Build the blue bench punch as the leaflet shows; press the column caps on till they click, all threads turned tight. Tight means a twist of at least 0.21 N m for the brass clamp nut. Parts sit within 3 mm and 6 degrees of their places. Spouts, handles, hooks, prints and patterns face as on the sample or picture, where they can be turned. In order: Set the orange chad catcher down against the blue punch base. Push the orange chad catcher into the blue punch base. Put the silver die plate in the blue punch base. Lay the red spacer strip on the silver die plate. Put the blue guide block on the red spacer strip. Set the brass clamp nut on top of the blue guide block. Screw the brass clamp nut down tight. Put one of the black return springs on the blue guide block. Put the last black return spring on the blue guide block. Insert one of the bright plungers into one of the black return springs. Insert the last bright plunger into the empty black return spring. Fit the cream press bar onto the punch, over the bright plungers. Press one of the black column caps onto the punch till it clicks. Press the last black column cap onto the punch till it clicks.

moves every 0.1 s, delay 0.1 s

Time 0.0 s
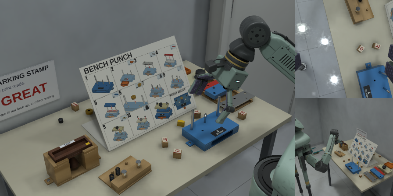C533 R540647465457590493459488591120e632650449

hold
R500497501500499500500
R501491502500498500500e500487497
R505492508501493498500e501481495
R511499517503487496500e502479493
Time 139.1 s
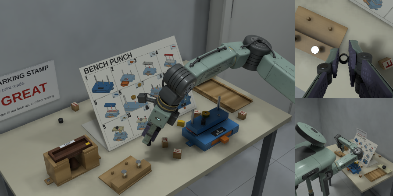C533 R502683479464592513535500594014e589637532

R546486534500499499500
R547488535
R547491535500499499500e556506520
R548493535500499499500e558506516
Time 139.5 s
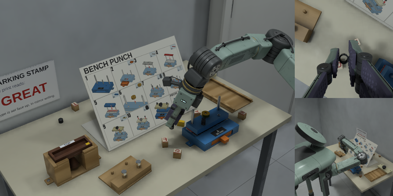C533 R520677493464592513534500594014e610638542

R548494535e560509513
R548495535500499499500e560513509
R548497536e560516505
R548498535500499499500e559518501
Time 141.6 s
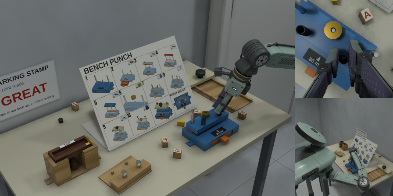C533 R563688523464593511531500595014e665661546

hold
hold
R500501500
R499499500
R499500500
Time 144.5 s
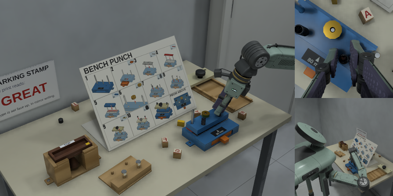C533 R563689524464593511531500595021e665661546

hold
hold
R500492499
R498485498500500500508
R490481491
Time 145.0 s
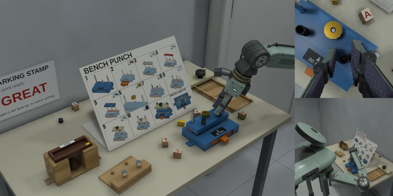C533 R563687523464593511531500595022e665660546

R480482481500500501500
R469484471e457474507
R462486465501500502500e449473506
R460488462e443473502
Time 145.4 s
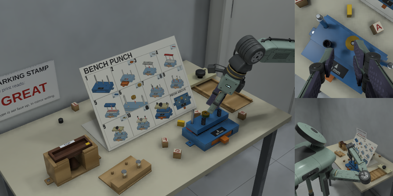C533 R553680515464592512531500595030e654653548

R459489460501499502500e443476499
R459490461e442477494
R460492462500500502500e444481490
R459494461500500503500e446483487
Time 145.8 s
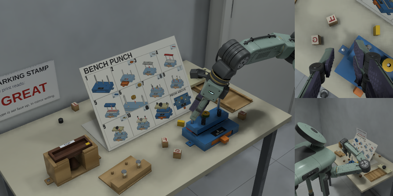C533 R537676499462592513531499595030e630642548

R459496461e447485483
R458497460501500502500e446486480
R459500462501500502500e449490477
R459502462500500503500e452493475
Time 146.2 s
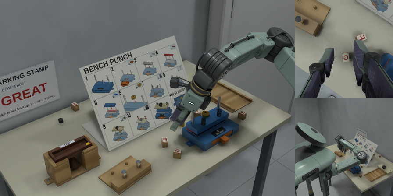C533 R519674483460591514531499595030e607635541

R459504462e454496473
R459506461500500502500e455497470
R459507461501500502500e457499468
R461508463501500503500e461501467
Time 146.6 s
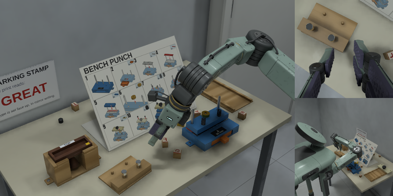C533 R503676467458590514531500595030e587633529

R463508465e465503468
R471513473e474506475
R480517482500499502500
R489520492
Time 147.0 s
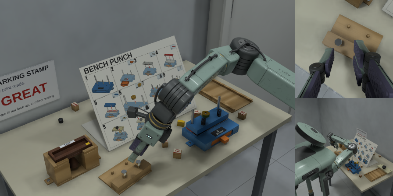C533 R489680454456589515531500595030e573633516

R496517498
R499510500500500500500
R500504500
hold
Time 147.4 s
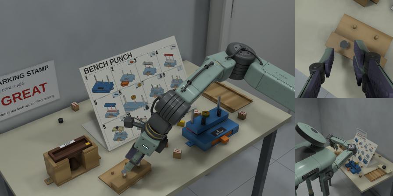C533 R487686452455588515531500595030e570637514

hold
R497507502
R494514503
R491521504
R492522503
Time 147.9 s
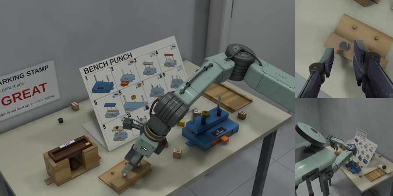C533 R486689453455588515531500595030e570639515

R494521502
R498516500e499505501
R500508500
hold
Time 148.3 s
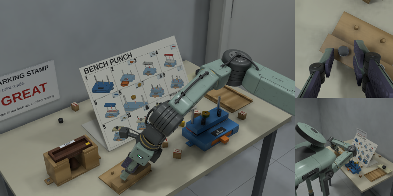C533 R483697454455588515531500595030e568643515

R500501500
R500500500500500500478
hold
hold
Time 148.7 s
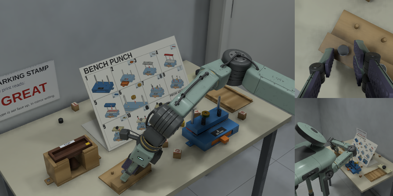C533 R484697454455588515531500595029e568643515

hold
hold
hold
hold
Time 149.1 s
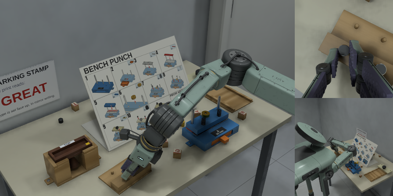C533 R484697454455588515531500595016e568643515

hold
hold
hold
R500493500
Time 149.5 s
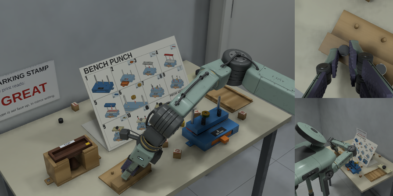C533 R484697454455588515531500595015e568643515

R500485500
R499476500
R501472502
R508470507
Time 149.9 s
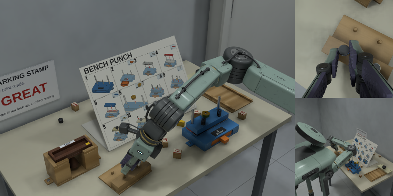C533 R484690454455588515531500595015e569640514

R518472515e518483514
R529479525e528486525
R538489533e536493533
R542495537e541498536
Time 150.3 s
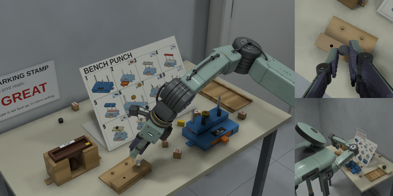C533 R492680461455588515531500595015e576635520

R543496538e544499534
R544495537e546501531
R545495538e550502529
R543495537501500499500e550503525
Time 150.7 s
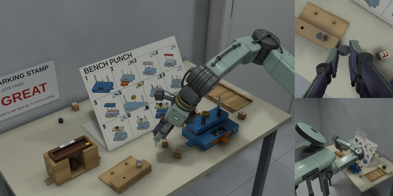C533 R510678476454588515530500595015e594634534

R544495538e553505523
R543496537e554509520
R545495538500501499500e559511518
R545495538e560512513
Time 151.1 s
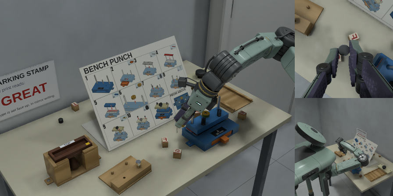C533 R528676491455588516530499595015e616636544

R544495538e560514509
R540496535501500499500e556516506
R536497531e550515502
R524502521
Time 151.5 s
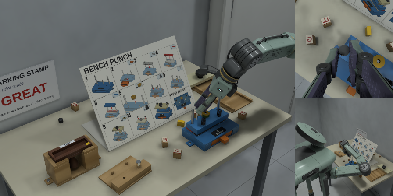C533 R545674506455588516531498595015e640642548

R512507511
R504507504
hold
hold
